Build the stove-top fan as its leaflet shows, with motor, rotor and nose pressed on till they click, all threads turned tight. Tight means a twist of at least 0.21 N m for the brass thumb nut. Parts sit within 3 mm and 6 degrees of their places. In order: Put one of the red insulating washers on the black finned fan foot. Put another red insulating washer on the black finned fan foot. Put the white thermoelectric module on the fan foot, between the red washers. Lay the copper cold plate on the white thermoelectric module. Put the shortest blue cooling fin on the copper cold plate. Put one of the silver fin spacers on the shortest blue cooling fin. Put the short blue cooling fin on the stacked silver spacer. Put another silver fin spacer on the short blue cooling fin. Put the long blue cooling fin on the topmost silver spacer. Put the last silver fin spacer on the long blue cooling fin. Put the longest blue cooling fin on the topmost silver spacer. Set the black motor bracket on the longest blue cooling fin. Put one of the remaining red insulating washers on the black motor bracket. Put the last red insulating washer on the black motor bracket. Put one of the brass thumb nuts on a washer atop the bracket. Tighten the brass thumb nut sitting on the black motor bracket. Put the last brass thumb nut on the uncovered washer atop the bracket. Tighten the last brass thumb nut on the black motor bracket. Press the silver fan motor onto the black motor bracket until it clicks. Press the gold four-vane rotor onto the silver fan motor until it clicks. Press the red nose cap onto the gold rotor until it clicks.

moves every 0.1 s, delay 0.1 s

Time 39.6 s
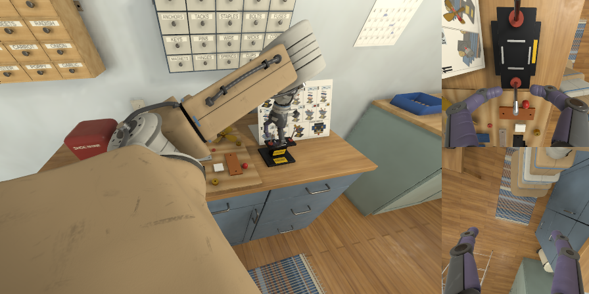C542 R581569217500600500457500590126t500426646i500574647e587498163 L553606374497600499531499405045t500532631i500470631e531520327 E565542

L472490502500465504500e488481504
L464491501502462504500t500500499
L459492500504462504500
L458493500506463503500
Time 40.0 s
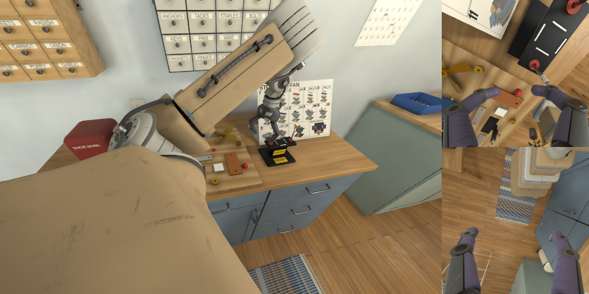C542 R581569217500600500457500590126t500426646i500574647e587498163 L540601375494600497574503433048t500533630i500468631e527512327 E565542

L458495500506462502500
L460497498506462502500
L462499497506462502500
L465501495506462502500
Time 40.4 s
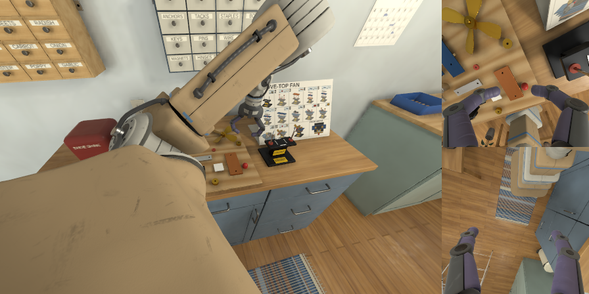C542 R582569217500600500457500590126t500426646i500574647e587498163 L523599375492600501598509485048t500533630i500468631e525506323 E565542

L468503494506462502500e496491496
L471505491505462503500e496492497
L474507489505462503500
L478510486505462503500
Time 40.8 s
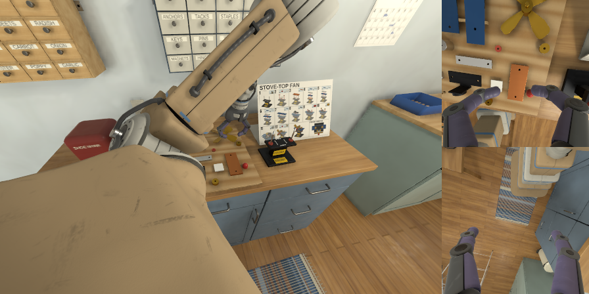C542 R582569217500600500457500590126t500426646i500574647e587498163 L510601373488599503591510541048t500533630i500468631e524503322 E565542

L482512484505462503500
L487515482504463503500
L490518479504462504500
L493520478505463504500e506506496
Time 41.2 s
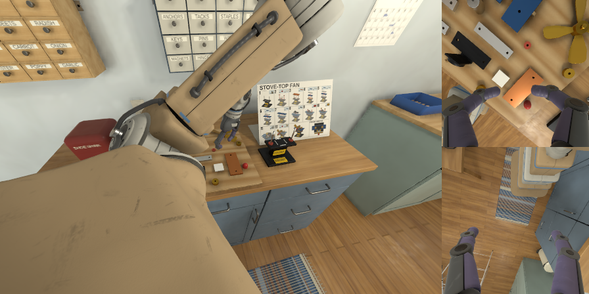C542 R582569217500600500457500590126t500426646i500574647e587498164 L503606366482598501553509584048t500533630i500468631e525503320 E565542

L495521478505462505500e505507498
L496521482505464504500e505509502
L495520486505467504500e508513502
L496516491504475503500e509515501
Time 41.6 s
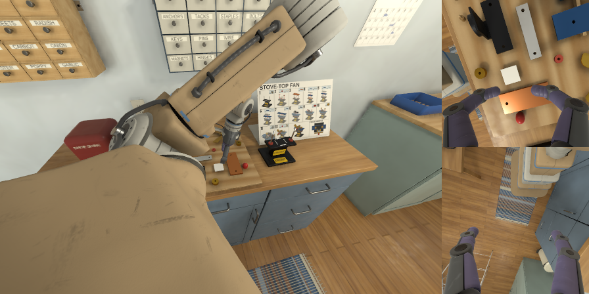C542 R582569217500600500457500590126t500426646i500574647e587498164 L500615358476597497501503600048t500533630i500468631e528507320 E565542

L498511496503484501500e505510501
L498505498501493500500
L499502498500498500500
L499501499
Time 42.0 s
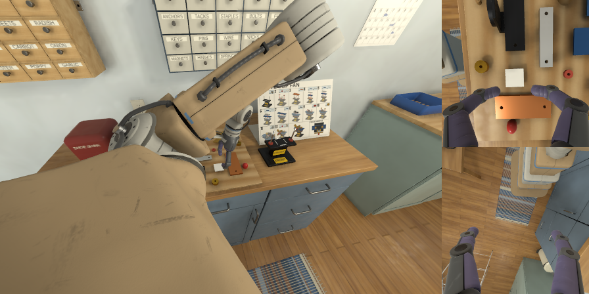C542 R582569217500600500457500590126t500426646i500574647e587498163 L500619356475597495480500598048t500533630i500468631e530512321 E565542

hold
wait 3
L500500500
hold
hold
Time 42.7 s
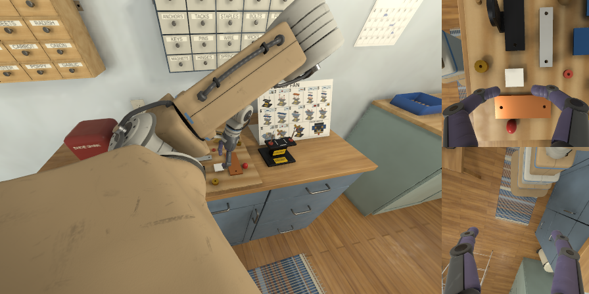C542 R582569217500600500457500590126t500426646i500574647e587498163 L500619356475597495480500598048t500533630i500468631e530512321 E565542

hold
L494509497
L490518496
L491521497
L494520498e506517504
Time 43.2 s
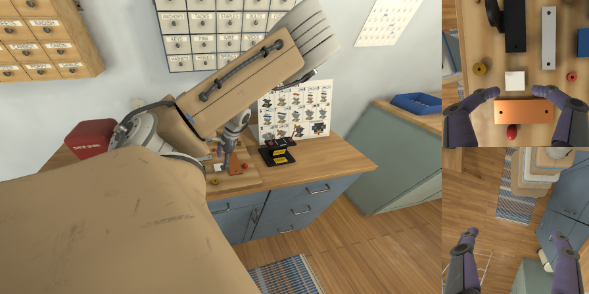C542 R582569217500600500457500590126t500426646i500574647e587498164 L498622355475597495480500598048t500533630i500468631e531515323 E565542

L497515499e507516500
L498511499e506512499
hold
L499502499
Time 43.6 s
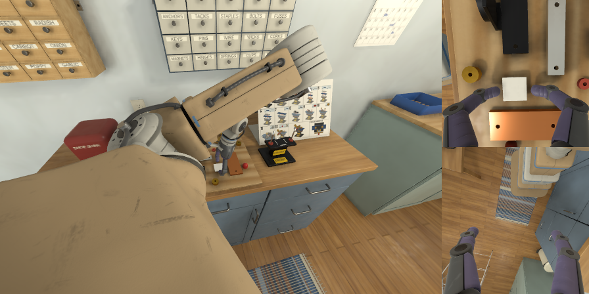C542 R582569217500600500457500590126t500426646i500574647e587498163 L496629355474597495480500598048t500533630i500468631e533522324 E565542

hold
L500501499500501500500
hold
hold
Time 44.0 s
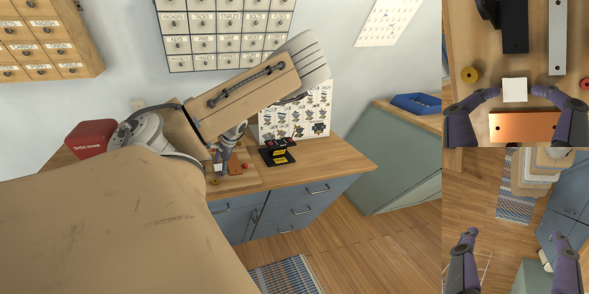C542 R582569217500600500457500590126t500426646i500574647e587498163 L496630355475597495481500598048t500533630i500468631e533523324 E565542

hold
Lt500495500i500505500
hold
Li500505500
Lt500494500i500505500
Li500505500
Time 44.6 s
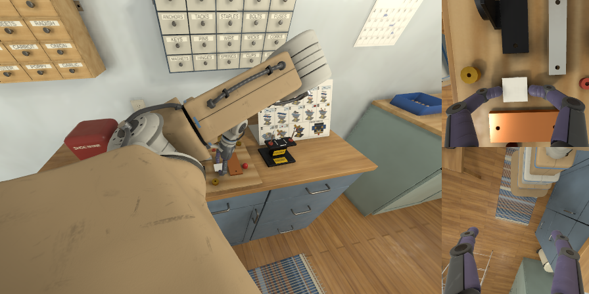C542 R582569217500600500457500590126t500426646i500574647e587498163 L496630355474597495481500598039t500528630i500472631e533523324 E565542

Lt500501500i500501499
Lt500500499i500504498
Lt500497498i500508496
Lt500495498i500509497
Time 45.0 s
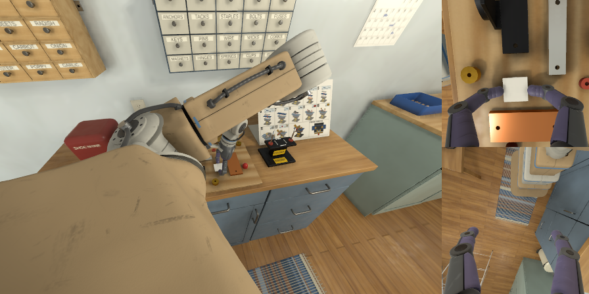C542 R582569217500600500457500590126t500426646i500574647e587498164 L496629355475597495481500598037t500528630i500474631e533523324 E565542

Lt500495498i500507497
Lt500494498i500507498
L499501499
L499498499
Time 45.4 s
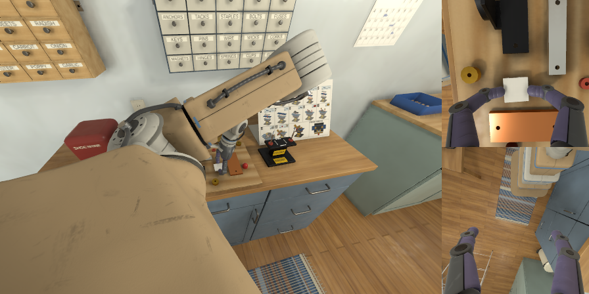C542 R582569217500600500457500590126t500426646i500574647e587498164 L496629355474597495481500598034t500527630i500476630e533523324 E565542

L499493499
L499488499499502499500
L500484500498506498500
L504476503496514496500
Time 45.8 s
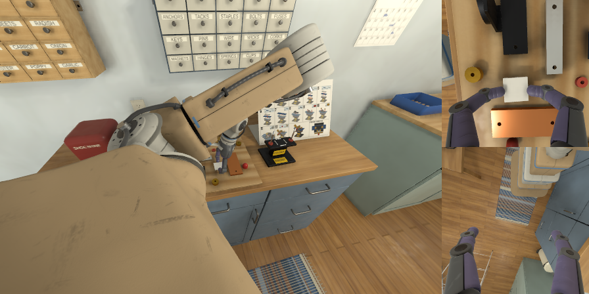C542 R582569217500600500457500590126t500426646i500574647e587498163 L496626355475597495482501598034t500526630i500476630e533520323 E565542

L509468508495523492500
L515464513495531489500
L521465518496535488500
L526468523498538488500
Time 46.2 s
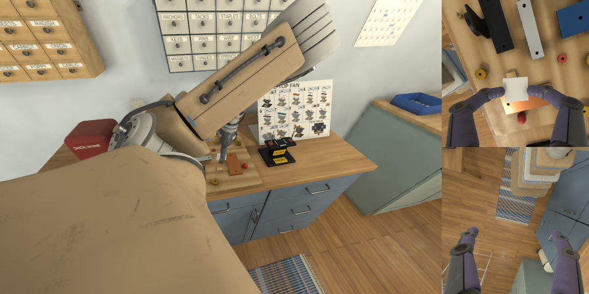C542 R582569217500600500457500590126t500426646i500574647e587498164 L501613359484599496514507599034t500526630i500476630e529510322 E565542

L528472524501537489500
L530474524503538489500e486484501
L531476523505538490500
L531478520506537491500
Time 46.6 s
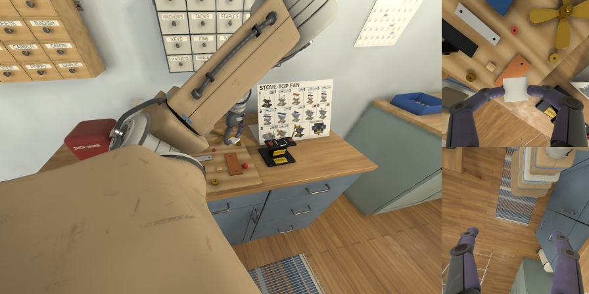C542 R582569217500600500457500590126t500426646i500574647e587498163 L512601368498600500561502579034t500526630i500476630e523502322 E565542

L532480518506537492500
L533483516507537493500
L533486514508537495500
L533488510509537496500
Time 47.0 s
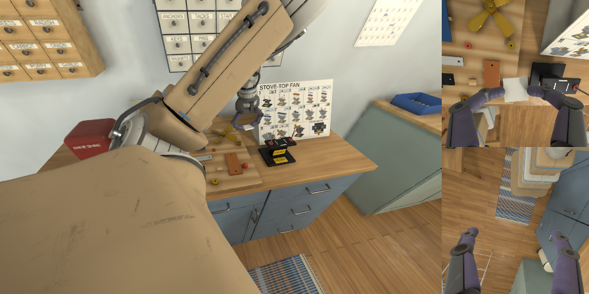C542 R582569217500600500457500590126t500426646i500574647e587498163 L529591378513599506595486527034t500526630i500476630e521500323 E565542

L534491506509538497500
L535494503509538499500
L536497500509538501500e506508501
L535501495508537502500
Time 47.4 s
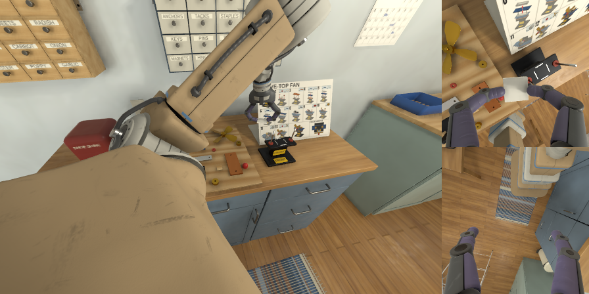C542 R582569217500600500457500590126t500426646i500574647e587498163 L544586382520598509593484468034t500526630i500476630e523503324 E565542

L535505491507538503500
L533513489507538503500
L530523489507538501500
L523530491506534499500
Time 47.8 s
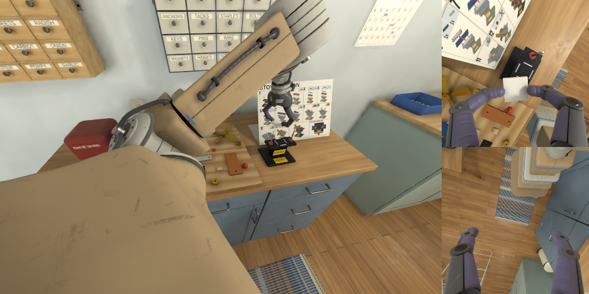C542 R582569217500600500457500590126t500426646i500574647e587498163 L558588380520598508567492426034t500526630i500476630e527509323 E565542

L513535494505527497500
L505532497504518497500
L501521498502508498500
L499511498
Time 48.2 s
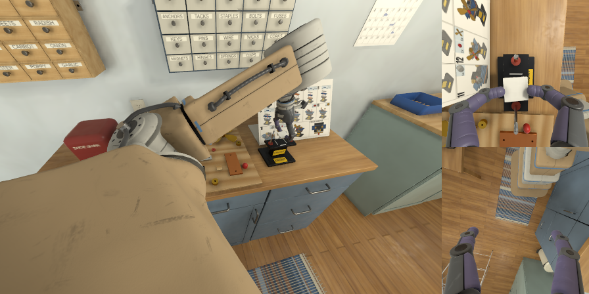C542 R581569217500600500457500590126t500426646i500574647e587498163 L567601377524597506526499404034t500526630i500476630e532520324 E565542

hold
hold
hold
hold
hold
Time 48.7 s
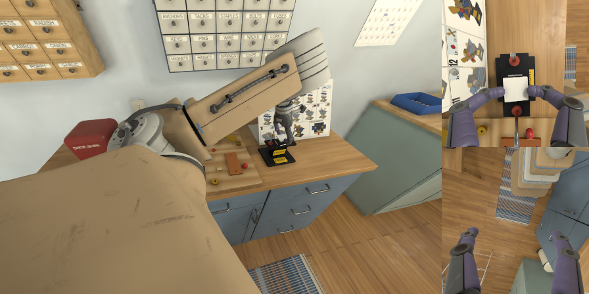C542 R581569217500600500457500590126t500426646i500574647e587498163 L567605377525597506523500403034t500526630i500476630e533522324 E565542

hold
hold
hold
Lt500494497i500506499
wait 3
L499502499
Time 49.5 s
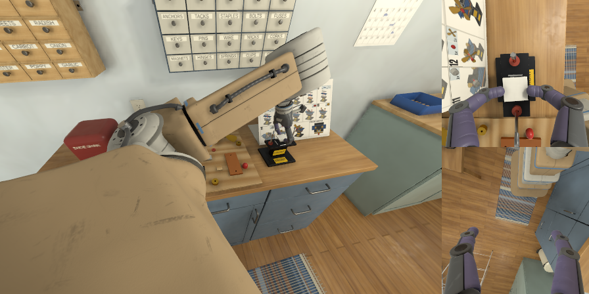C542 R581569217500600500457500590126t500426646i500574647e587498163 L567605377525597506523500403034t500526630i500475631e533522324 E565542

L499504499499501499500
L499505499498502498500t500494498i500509497
L498506500497502498500
L498506500497501499500
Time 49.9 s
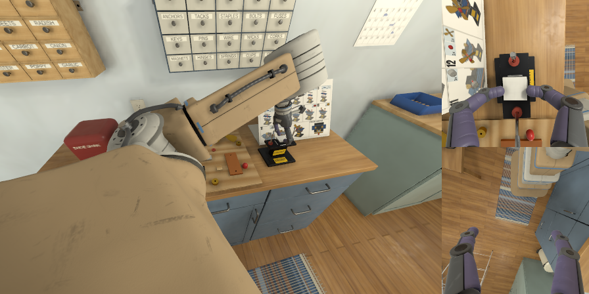C542 R581569217500600500457500590126t500426646i500574647e587498163 L567606377527596504521498402033t500525629i500475631e532522325 E565542

L499506499497501499500
L498506499498501499500
L498506498
L498506498
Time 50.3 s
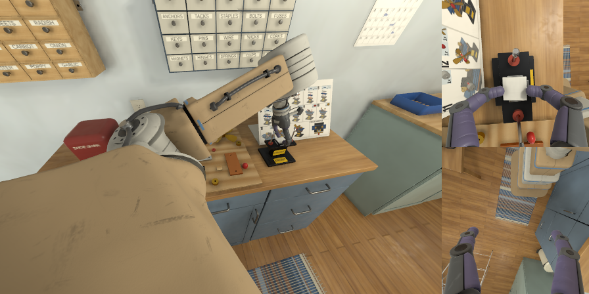C542 R581569217500600500457500590126t500426646i500574647e587498163 L567609377528596500519494402033t500525629i500475632e531524329 E565542

L499500498
hold
L499500499
hold
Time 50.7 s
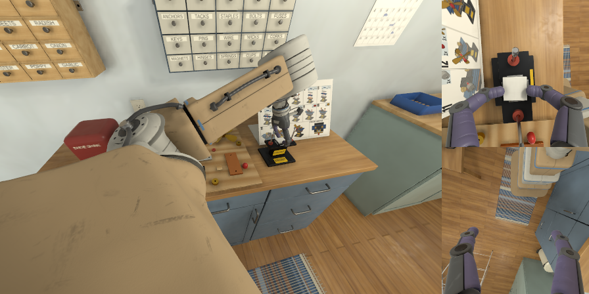C542 R582569217500600500457500590126t500426646i500574647e587498163 L567609377528596500519494402033t500525630i500475631e531524329 E565542

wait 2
L498500498
L498499498
hold
L499499498499498500500
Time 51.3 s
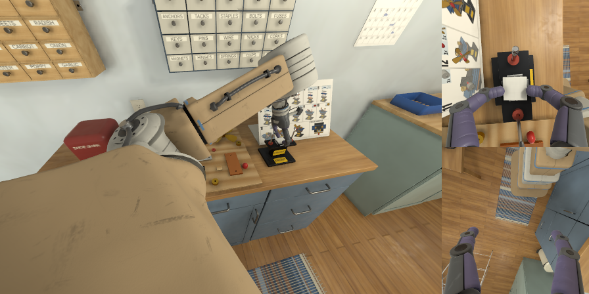C542 R581569217500600500457500590126t500426646i500574647e587498163 L567608377528596500519494402033t500525630i500475631e531524329 E565542

L499500498499496500500
L499500498
L499501498
L499504498
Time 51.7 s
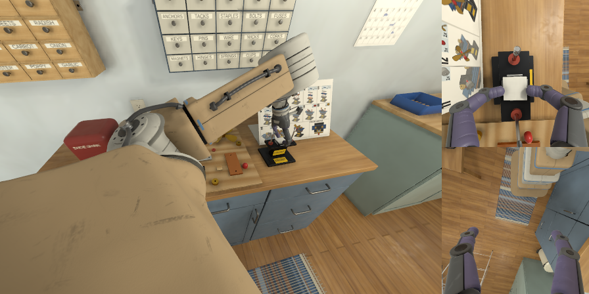C542 R581569217500600500457500590126t500426646i500574647e587498163 L567608377528596500523493403033t500525630i500475632e531524329 E565542

L499506498
L499506499
L499500499
hold
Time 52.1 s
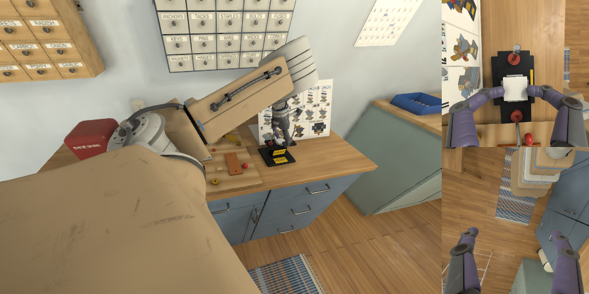C542 R582569217500600500457500590126t500426646i500574647e587498163 L567610377528596500523493403033t500525630i500475630e531525329 E565542

L499500499
hold
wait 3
L499499499
hold
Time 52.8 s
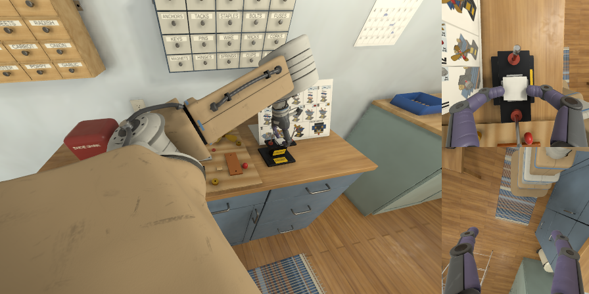C542 R581569217500600500457500590126t500426646i500574647e587498163 L567609377528596500523493403033t500525630i500475631e531524329 E565542

hold
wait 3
L498503498
L498505498
L499500499
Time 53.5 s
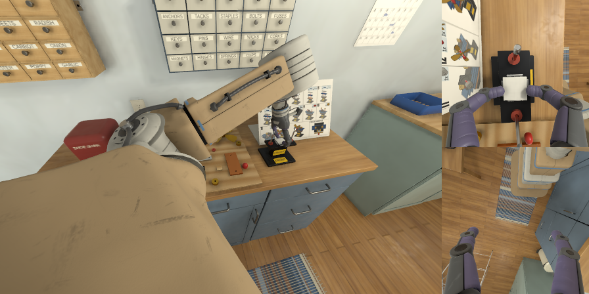C542 R581569217500600500457500590126t500426646i500574647e587498163 L567609377528596500523493403033t500525630i500475631e531524329 E565542

hold
hold
hold
hold
hold
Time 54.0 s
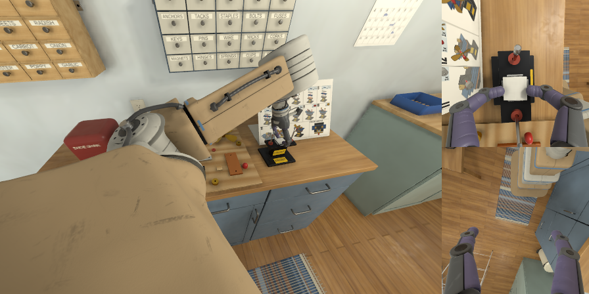C542 R581569217500600500457500590126t500426646i500574647e587498163 L567609377528596500523493403033t500525630i500475631e531524329 E565542

hold
hold
L499499498t500495498i500510496
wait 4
L499501499
L499504499
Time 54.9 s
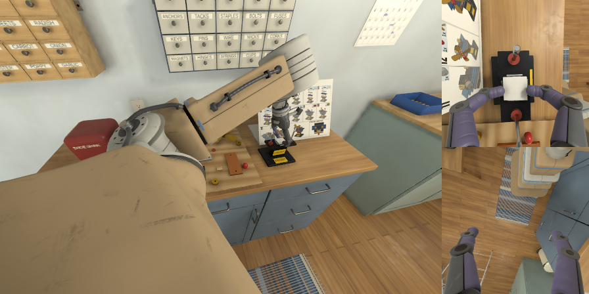C542 R581569217500600500457500590126t500426646i500574647e587498163 L567609377528596500523493403033t500525630i500475631e531524328 E565542

L499506498
L499500499
L499499498
hold
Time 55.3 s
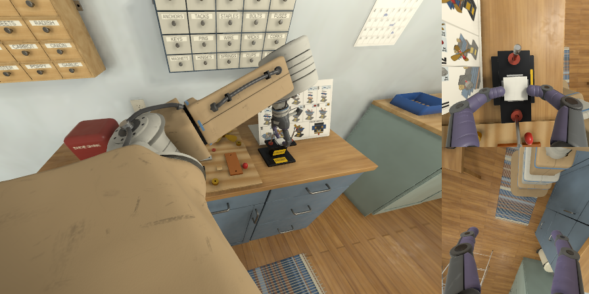C542 R582569217500600500457500590126t500426646i500574647e587498163 L567609377528596500523493403033t500526630i500476631e531525329 E565542

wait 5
L499499499
hold
L498499499
hold
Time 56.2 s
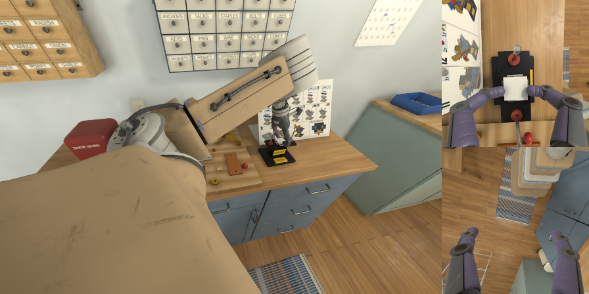C542 R581569217500600500457500590126t500426646i500574647e587498163 L567609377528596500523493403033t500526630i500476631e531524329 E565542

hold
L499502499
L499505499
L499506498
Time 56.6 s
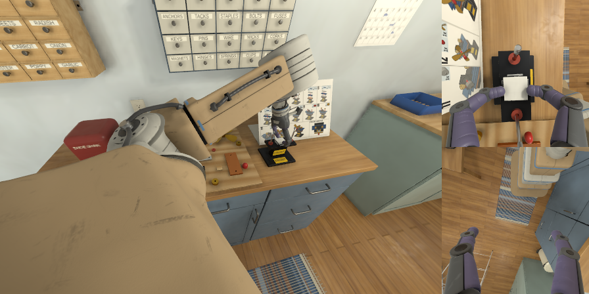C542 R581569217500600500457500590126t500426646i500574647e587498163 L566609377528596500523493403033t500526630i500476631e531524329 E565542

L499500499
L499499498t500493496i500508498
hold
hold
